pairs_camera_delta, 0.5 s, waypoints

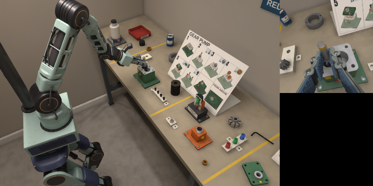R 18 -181 1341, 72 12 69, 50 60 -63, 15. Base. Camera 1805, -6 -70 -71

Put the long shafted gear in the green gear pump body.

position x=+1 y=+11 z=+10 rotation rx=-0.3 ry=+0.6 rz=+0.1 grip=-15
